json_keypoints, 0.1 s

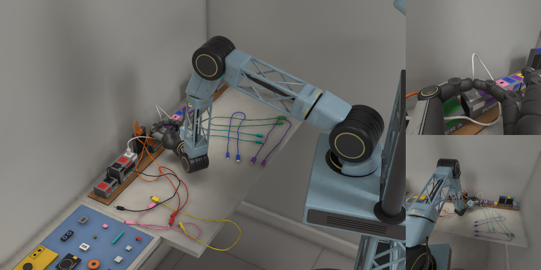R 807 -318 905, 71 -70 0, -70 -71 -5, 0, tips 0 -12 160, 30 108 169, 0 8 162, -30 109 169. Base. Camera 116 1435 2290, 22 -76 -61, -96 -27 -2
{"arm": {"points": [721.8, -233.4, 905.2, 814.0, -310.8, 905.4, 800.0, -325.0, 904.4], "thumb": [0.0, -12.2, 159.5], "index": [30.3, 108.0, 168.9], "middle": [0.0, 7.6, 162.4], "ring": [-30.3, 109.3, 169.0]}, "base": [0.0, 0.0, 0.000]}

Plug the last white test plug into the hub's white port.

{"arm": {"points": [720.7, -232.6, 901.2, 813.1, -309.8, 900.4, 798.8, -324.2, 899.4], "thumb": [0.0, 2.8, 149.5], "index": [30.3, 107.0, 170.4], "middle": [0.0, -15.4, 145.4], "ring": [-30.3, 108.3, 169.0]}, "base": [0.1, 0.0, 0.000]}
